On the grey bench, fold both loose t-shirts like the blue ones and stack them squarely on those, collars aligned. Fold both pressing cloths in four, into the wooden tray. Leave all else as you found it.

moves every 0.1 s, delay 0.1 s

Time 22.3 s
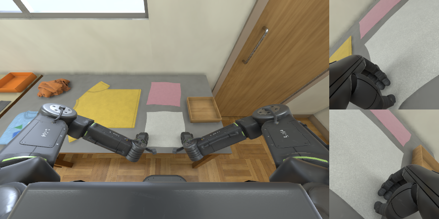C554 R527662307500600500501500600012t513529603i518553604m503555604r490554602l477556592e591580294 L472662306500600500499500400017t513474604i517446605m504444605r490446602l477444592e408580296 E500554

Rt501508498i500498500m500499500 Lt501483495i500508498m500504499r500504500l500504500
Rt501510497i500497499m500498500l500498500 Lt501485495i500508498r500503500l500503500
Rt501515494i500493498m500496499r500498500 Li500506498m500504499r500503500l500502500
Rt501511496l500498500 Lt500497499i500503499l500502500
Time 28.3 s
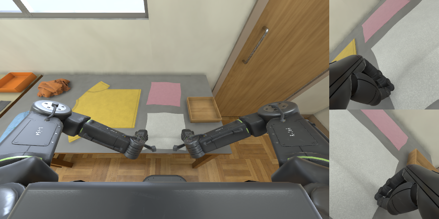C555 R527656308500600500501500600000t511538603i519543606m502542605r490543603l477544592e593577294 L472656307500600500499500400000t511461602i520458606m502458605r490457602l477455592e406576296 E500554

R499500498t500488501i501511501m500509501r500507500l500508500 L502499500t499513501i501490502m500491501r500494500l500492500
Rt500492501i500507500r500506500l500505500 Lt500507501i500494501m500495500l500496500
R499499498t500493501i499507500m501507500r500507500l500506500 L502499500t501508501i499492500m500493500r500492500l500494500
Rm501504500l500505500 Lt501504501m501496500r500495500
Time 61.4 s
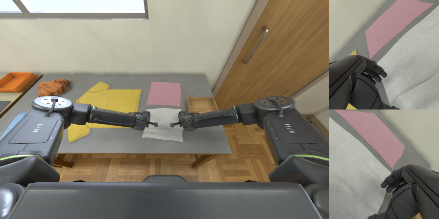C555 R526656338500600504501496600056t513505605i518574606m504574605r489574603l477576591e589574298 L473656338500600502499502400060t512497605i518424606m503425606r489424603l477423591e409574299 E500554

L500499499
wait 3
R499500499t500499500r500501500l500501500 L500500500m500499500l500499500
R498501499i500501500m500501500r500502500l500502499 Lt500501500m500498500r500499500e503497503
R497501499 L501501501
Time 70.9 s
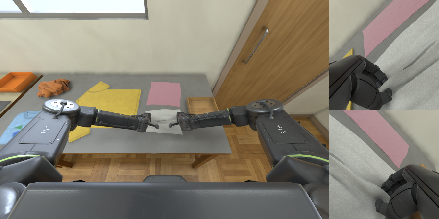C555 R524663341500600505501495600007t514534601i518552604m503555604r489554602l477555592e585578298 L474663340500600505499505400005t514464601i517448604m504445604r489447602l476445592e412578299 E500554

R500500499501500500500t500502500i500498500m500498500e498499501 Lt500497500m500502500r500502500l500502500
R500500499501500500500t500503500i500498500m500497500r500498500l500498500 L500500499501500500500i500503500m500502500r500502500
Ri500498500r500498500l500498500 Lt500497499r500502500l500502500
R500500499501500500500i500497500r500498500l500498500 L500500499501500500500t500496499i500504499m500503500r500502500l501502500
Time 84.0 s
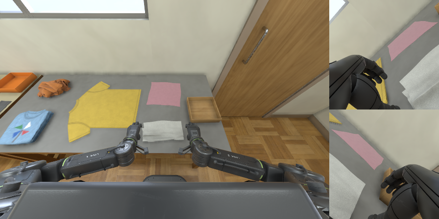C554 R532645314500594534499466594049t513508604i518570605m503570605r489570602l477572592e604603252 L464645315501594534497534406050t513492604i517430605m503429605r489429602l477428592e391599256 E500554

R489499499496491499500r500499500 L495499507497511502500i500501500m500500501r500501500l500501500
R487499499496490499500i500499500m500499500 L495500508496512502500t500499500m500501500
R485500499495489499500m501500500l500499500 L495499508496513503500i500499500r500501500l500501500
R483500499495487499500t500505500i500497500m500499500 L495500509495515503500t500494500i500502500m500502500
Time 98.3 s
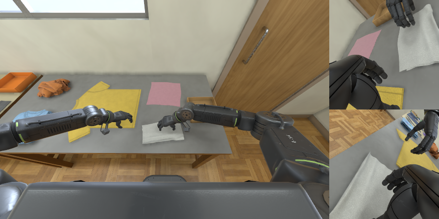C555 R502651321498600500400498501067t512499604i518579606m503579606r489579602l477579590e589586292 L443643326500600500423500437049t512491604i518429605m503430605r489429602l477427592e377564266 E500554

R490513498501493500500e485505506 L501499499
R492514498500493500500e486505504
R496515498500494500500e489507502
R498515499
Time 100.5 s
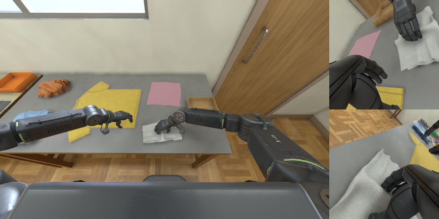C554 R498662321499600501400499491046t512513605i517570606m503572605r490572602l477573591e582591293 L443642326500600500423500437049t512491604i518429605m503430605r489429602l477427592e377564267 E500554

Rt501505499i500497499l499496500
Rt500498500i500500499m500499500r500499500l499500500
R502503498500500501500t500494501r500502500l500502500
Rt500493501i500502500m500501500l500502500
Rt500494501i500499500m500499500r500500499l500499500
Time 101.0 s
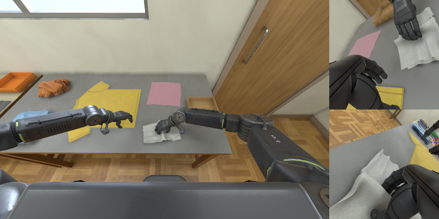C554 R498662321498600501400498491038t512517604i517567605m504568605r490568602l477569591e582591293 L443642326500600500423500437049t512491604i518429605m503430605r489429602l477427592e377564267 E500554

R502503499499500501500t500493500r500499500l500499500
Rt500492501i500499500
Rt501492501
R502503499500500501500t501492501
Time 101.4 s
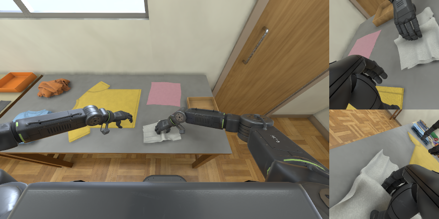C554 R498662321497600500400497490040t513514604i517567605m504567605r490567602l477569591e582591293 L443642326500600500423500437049t512491604i518429605m503430605r489429602l477427592e378564267 E500554

Rt501492501
Rt500492500
Rt500491500
Rt500497500i500498500m500498500r500498500l500498500
Rt500503500m500499500r500494500l500495500
Rt501509500i500496500m500498500r500495500
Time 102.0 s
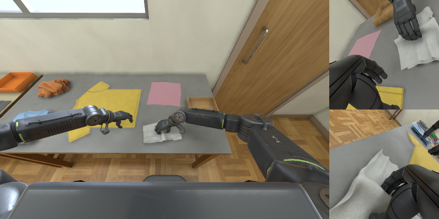C554 R498662321497600500401497490041t512512604i517566605m504566605r490566602l477568591e582591293 L443642326500600500423500437049t512491604i518429605m503430605r489429602l477427592e378564267 E500554

Rt501515498i500494499m500497499r500496500l500496500
Rt501516497i500493499m500496499r500498500
R501503498500500502500t501514497i500494499m500496499r500497500l500497500
Rt501509499i500495500m500496500r500496500l500496500
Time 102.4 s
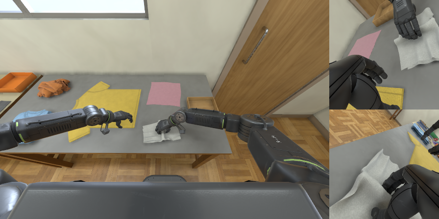C554 R498663321497600500400497490026t513523603i517560604m504563604r490561602l477563591e582591293 L443642326500600500423500437049t512491604i518429605m503430605r489429602l477427592e377564267 E500554

Rt500505500i500495500m500496500r500496500l500496500
R502500499500500501500t500504500i500495500m500496500r500497500l500496500
Rt500504499i500495499m500496500r500496500l500496500
Rt500504499i500495499m500496500r500496500l500496500
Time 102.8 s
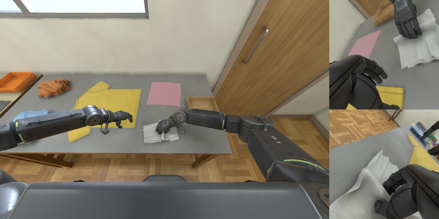C555 R498663321495600500401495490011t514532602i517555604m504558604r490557602l477558591e583592292 L443642326500600500423500437049t512491604i518429605m503430605r489429602l477427592e377564267 E500554

R501500499500500501500t500504499i500496499r500496500l500496500
Ri500497500m500497500r500497500
Rt500503500i500497500l500498500
Rm500498500r500498500l500498500
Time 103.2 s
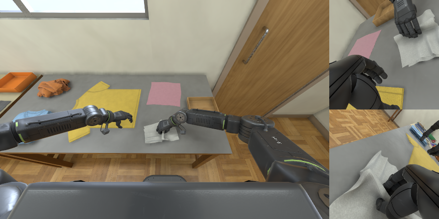C555 R498663321494600500401494490003t514536601i517550604m504554604r490552602l476554591e583592291 L443642326500600500423500437049t512491604i518429605m503430605r489429602l477427592e377564266 E500554

R501500499500500501500t500503500i500497500m500498500r500498500l500498500
Rt500504499i500496499m500497500r500497500l500497500
Rm500497500r500497500
Rt500505498i500495499m500497500r500497500l501498500
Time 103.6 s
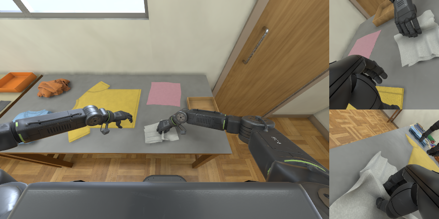C555 R498663321493600500401494490001t514537601i517550604m504551604r490550602l476551591e583592291 L443642326500600500423500437049t512491604i518429605m503430605r489429602l477427592e377564266 E500554

Rl501498500
hold
Rt500506498i500495498m500498499r500498500
Rm500497499l500499500
Ri500494498
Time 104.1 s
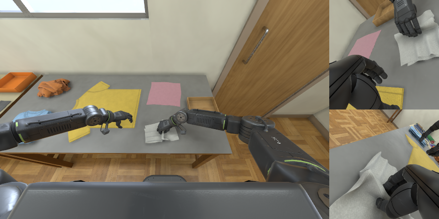C555 R498663321493600500401493490001t513536602i517549604m504550604r490548603l477549591e583592291 L443642326500600500423500437049t512491604i518429605m503430605r489429602l477427592e377564266 E500554

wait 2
R501498499
R501495499t501507497l500499500
R501491499
R501488499
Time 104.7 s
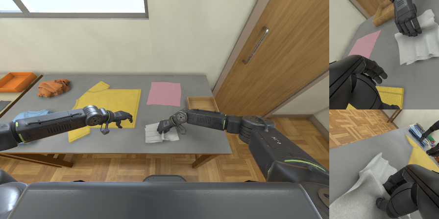C555 R498662321493600500401494490000t514536602i518549604m504549604r489547603l477548591e583592291 L443642326500600500423500437049t512491604i518429605m503430605r489429602l477427592e377564266 E500554

R501486499500500501500
R501484499
R501483499r500499499
R500483499
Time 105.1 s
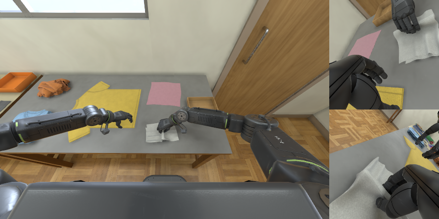C555 R498658321493600500401493491000t514536602i518549604m504550604r489547603l477547591e585590292 L443642326500600500423500437049t512491604i518429605m503430605r489429602l477427592e377564266 E500554

R500483499
R500482499
R501483499
R501483498e503490504
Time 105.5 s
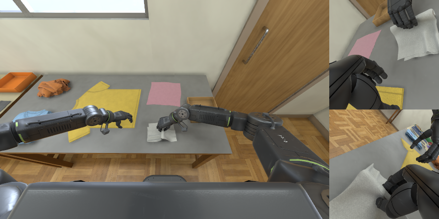C555 R498652321493600500401493491000t514536602i518549604m504550604r489546602l477547591e587587292 L443642326500600500423500437049t512491604i518429605m503430605r489429602l477427592e377564266 E500554

R501485499
R501486499
R501488499
R500490499
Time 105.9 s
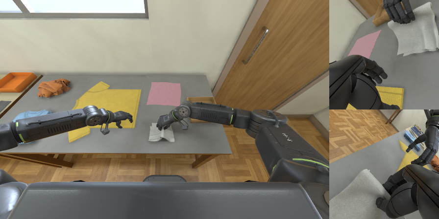C555 R498647321493600500401493491000t514536602i518549604m504550604r489546602l477547591e588585293 L443643326500600500423500437049t512491604i518429605m503430605r489429602l477427592e377564266 E500554

R500493499
hold
hold
R501499499
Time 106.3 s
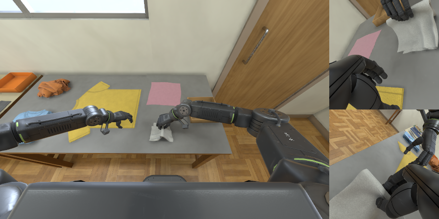C555 R498645321493600500401493491000t514536602i518549604m504550604r489546602l477547591e588584293 L443643326500600500423500437049t512491604i518429605m503430605r489429602l477427592e377564266 E500554

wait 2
R501494499500501500500
R502489500500502500500
R503483501500503500500
R504480501500504501500
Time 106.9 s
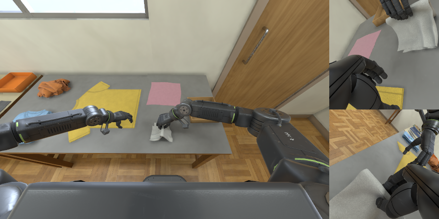C555 R498643321493600500401493492000t514536602i518549604m504550604r489546602l477547591e589583294 L443643326500600500423500437049t512491604i518429605m503430605r489429602l477427592e377564266 E500554

R504478502500505501500
R505477502500505501500
R506477503500505501500
R507477504500505501500
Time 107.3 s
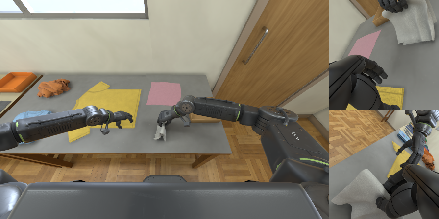C555 R500636322492600501400492497000t514536602i518549604m504550604r489546602l477547591e592580293 L443643326500600500423500437049t512491604i518429605m503430605r489429602l477427592e377564266 E500554

R508479505500506501500
R510481506500507501500
R512485506500509501500
R515487508500511502500
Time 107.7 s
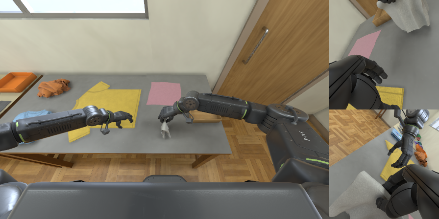C555 R502630324491600501400491503000t514536602i518549604m504550604r489546602l477547591e595578293 L443643326500600500423500437049t512491604i518429605m503430605r489429602l477427592e377564266 E500554

R517488510500513502500e516491492
R521489512501515503500e517491490
R524490514501515503500
R527491515501515503500
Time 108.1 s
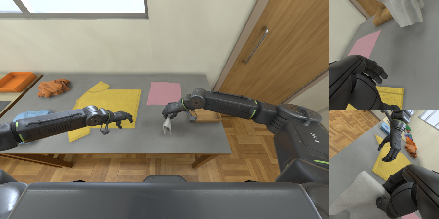C555 R507626327489599503402489517000t514536602i518549604m504550604r489546602l477547591e600575290 L443643326500600500423500437049t512491604i518429605m503430605r489429602l477427592e377564266 E500554

R530491517501516503500
R532492519501516503500
R534492520501516503500
R535493522502516503500
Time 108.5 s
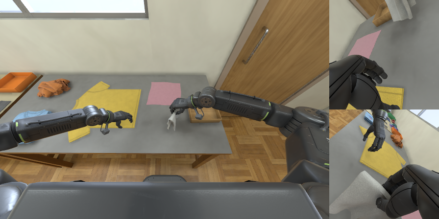C555 R516623333486599506407485534000t514536602i518549604m504550604r489546602l477547591e606572285 L443643326500600500423500437049t512491604i518429605m503430605r489429602l477427592e377564266 E500554

R535494523502517503500
R535495523501517502500
R533496523501517502500
R532497523501517502500
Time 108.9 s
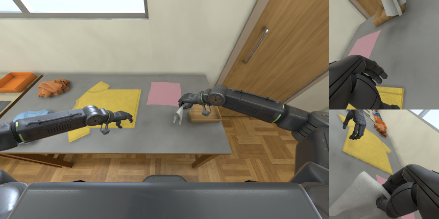C555 R527621341485598510416481551000t513536602i518549604m504550604r489546602l477547591e611571279 L443643326500600500423500437049t512491604i518429605m503430605r489429602l477427592e377564266 E500554

R530498522502517503500
R529499522503518502500
R528500522503519502500
R527499522503519501500
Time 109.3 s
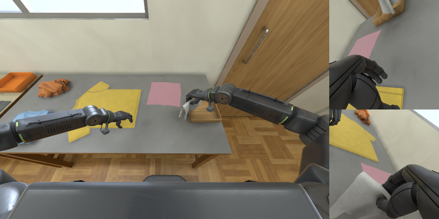C555 R538620349484598514428479566000t513537602i518549604m504550604r489546602l477547591e614570276 L443643326500600500423500437049t512491604i518429605m503430605r489429602l477427592e377564266 E500554

R526499522503519501500
R525499522504518501500
R524500522504518501500
R523499522504518501500
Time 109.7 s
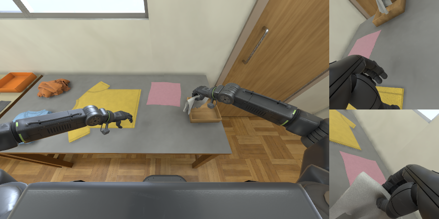C555 R547620357487597522446475580000t513537602i518549604m504550604r489546602l477547591e615572273 L443643326500600500423500437049t512491604i518429605m503430605r489429602l477427592e377564266 E500554

R522500521503517501500
R521500521503516501500
R521499521503516501500e495506504
R519499520503516501500
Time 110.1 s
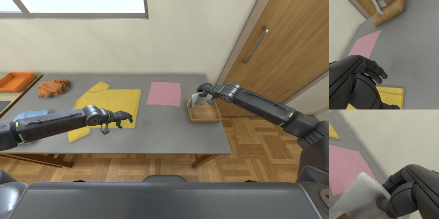C555 R555621365490596527463472588000t513537602i518549604m504550604r489546602l477547591e613575274 L443642326500600500423500437049t512491604i518429605m503430605r489429602l477427592e377564266 E500554

R518499519503515501500
R517500518503514501500
R516499517503513501500
R515500516502512501500
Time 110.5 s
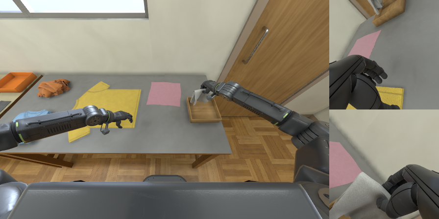C555 R561620372494595531478468592000t513537602i518549604m504549604r489546602l477547591e611577275 L443643326500600500423500437049t512491604i518429605m503430605r489429602l477427592e377564266 E500554

R513499515502511501500
R512499513502510500500
R511499512502509500500
R509499510501508500500
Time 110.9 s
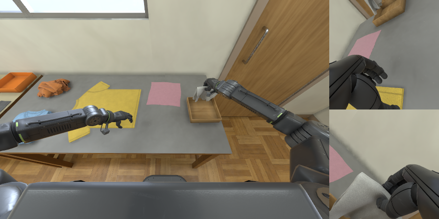C555 R565621376496594533489467594000t513537602i518549604m504549604r489546602l477547591e610579276 L443643326500600500423500437049t512491604i518429605m503430605r489429602l477427592e377564266 E500554

R506499506
R503499503501503500500
hold
hold
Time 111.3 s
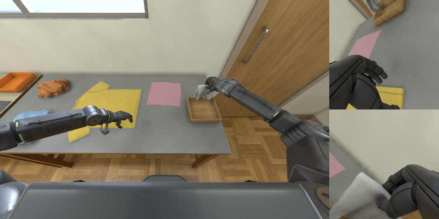C555 R568620379498594534496466594000t513537602i518549604m504549604r489546602l477547591e608580277 L443643326500600500423500437049t512491604i518429605m503430605r489429602l477427592e377564266 E500554

hold
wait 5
R500499502501500500500
R500498505502500500500
R500498509503500500500
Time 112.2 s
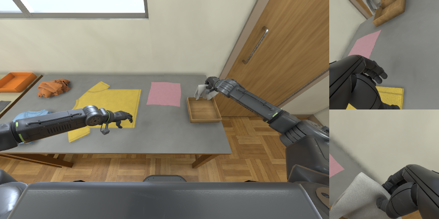C555 R568620380499594535496465594000t513537602i518549604m504549604r489546602l477547591e608580278 L443643326500600500423500437049t512491604i518429605m503430605r489429602l477427592e377564266 E500554

R500498511503501500500
R500498512503501500500
R500498513504501500500
R500497513505500500500
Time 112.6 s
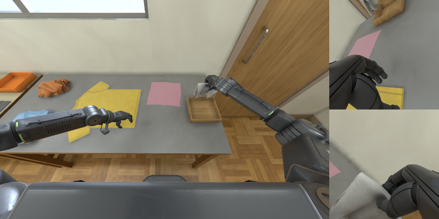C555 R568620384499592538497462592000t513537602i518549604m504549604r489546602l477547591e606581280 L443643326500600500423500437049t512491604i518429605m503430605r489429602l477427592e377564266 E500554

R500498514505500501500
R500498514505501501500
R501499515506501500500
R501499515506501500500
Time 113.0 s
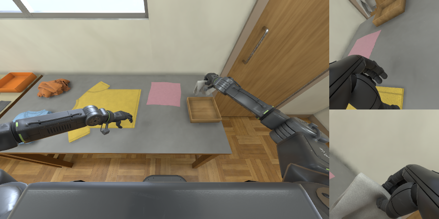C555 R568619390498590544497456590000t513537602i518549604m504549604r489546602l477547591e603583282 L443643326500600500423500437049t512491604i518429605m503430605r489429602l477427592e377564266 E500554

R501501514506501500500
R500504514506501500500
R501509515506502500500
R500514515507502500500
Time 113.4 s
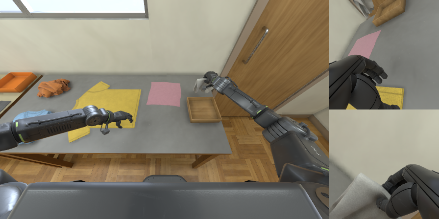C555 R568621395499587549498451587000t513537602i518549604m504550604r489546602l477547591e599586284 L443642326500600500423500437049t512491604i518429605m503430605r489429602l477427592e377564266 E500554

R501518514507502500500
R500520511507502500500
R500521507507502500500
R500521500
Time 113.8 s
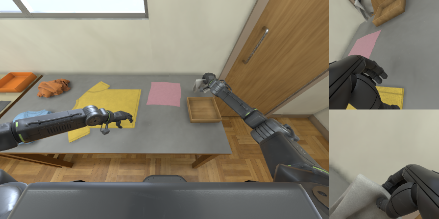C555 R568626400500584555500445584000t513537602i518549604m504550604r489546602l477547591e594590285 L443643326500600500423500437049t512491604i518429605m503430605r489429602l477427592e377564266 E500554

R500519493e491514494
R500518486
R500517480
R501516478
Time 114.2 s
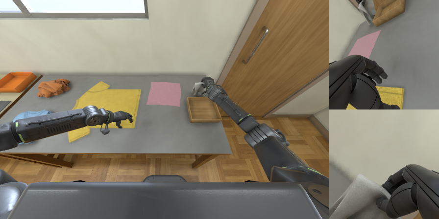C555 R568633398500582558501442582000t513537602i518549604m504550604r489546602l477547591e590596283 L443643326500600500423500437049t512491604i518429605m503430605r489429602l477427592e377564266 E500554

R501515477
R500513477498500500500
R500512477497500500500
R500510477496500500500
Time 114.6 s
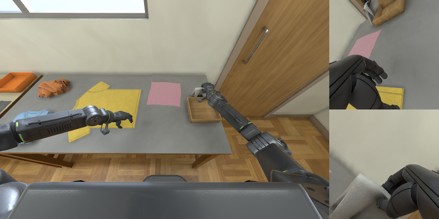C555 R568638390501582557501443582000t513537602i518549604m504550604r489546602l477547591e592600277 L443643326500600500423500437049t512491604i518429605m503430605r489429602l477427592e377564266 E500554

R500510476496500500500
R500509476496500500500
R501509475496500500500
R500508476496500500500
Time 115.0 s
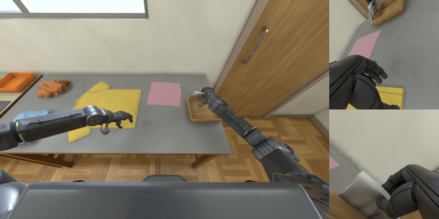C555 R568642382501585553501447585000t513537602i518549604m504549604r489546602l477547591e596601271 L443643326500600500423500437049t512491604i518429605m503430605r489429602l477427592e377564266 E500554

R501508476496500500500
R500508477496500501500e512497489
R500508478496500500500
R500509478495500500500
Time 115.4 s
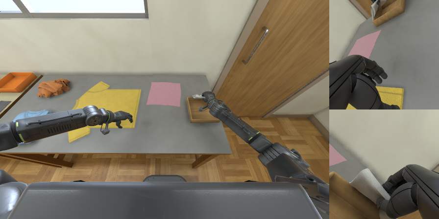C555 R568644375501587549501451587000t513537602i518549604m504549604r489546602l477547591e599601267 L443643326500600500423500437049t512491604i518429605m503430605r489429602l477427592e377564266 E500554

R500509479494500500500
R500510480493500500500
R500510481493500500500
R500510482493500500500
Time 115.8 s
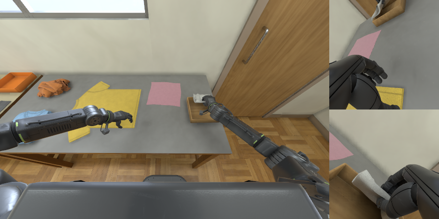C555 R568648368501590543501457590000t513536602i518549604m504549604r489546602l477547591e603600264 L443642326500600500423500437049t512491604i518429605m503430605r489429602l477427592e377564266 E500554

R500509482494500501500
R501509483494500500500
R500510484494499500500
R500509485494499500500
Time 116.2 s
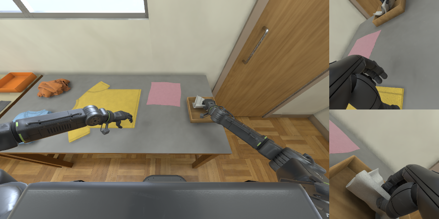C555 R568651362501593536501464593000t513536602i518549604m504549604r489546602l477547591e605599262 L443642326500600500423500437049t512491604i518429605m503430605r489429602l477427592e377564267 E500554

R501509486494500500500
R501508487494500500500
R500508487494500500500
R499507488494500500500
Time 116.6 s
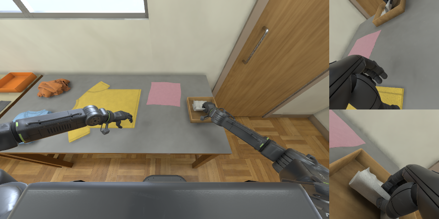C555 R568654358500595531501469595000t513536602i518549604m504549604r489546602l477547591e606598261 L443642326500600500423500437049t512491604i518429605m503430605r489429602l477427592e377564266 E500554

R500507489494500500500
R500506491495500500500
R500505493496500500500
R500503495
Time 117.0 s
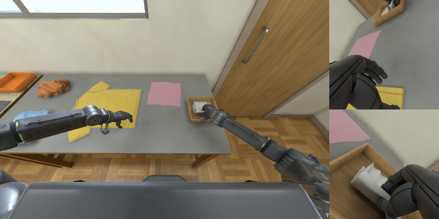C555 R568657355500597524501476597000t513536602i518549604m504549604r489546602l477547591e607597261 L443642326500600500423500437049t512491604i518429605m503430605r489429602l477427592e377564267 E500554

hold
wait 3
R500500499499500500500
Rt501506498
R500501498498500500500i500495499
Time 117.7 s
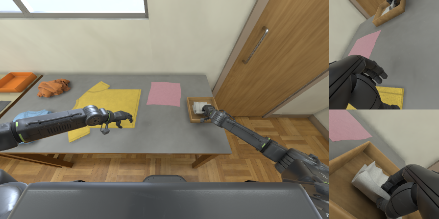C555 R568657354500597523501477597000t513536602i518549604m504549604r489546602l477547591e607597261 L443642326500600500423500437049t512491604i518429605m503430605r489429602l477427592e377564267 E500554

R500500498498500500500t501505499m500498500
R501500499498500500500t500502500i500497499m500499500r500501500l500502500
R500499499498500500500t500495501i500501500m500502500r500505500l500505500
R500500499497500500500t499490502i500505501m500504501r500508500l500507500
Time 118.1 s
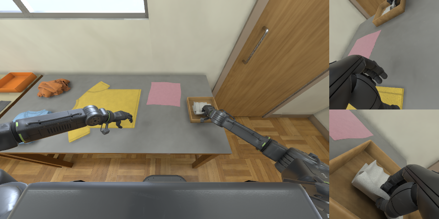C555 R568658354500598520501480598001t513536603i518548605m504549605r489547602l477548591e607596261 L443642326500600500423500437049t512491604i518429605m503430605r489429602l477427592e377564267 E500554

R500500499497500500500i500504501m500503501r500505500
R500499499496500500500t500490501i500507500m500505500r500506500l500507500
R500499499495500500500t500496500i500502500m500502500r500502500l500503500
R500498499494500500500t500494500i500506500m500506500r500506500l500506500
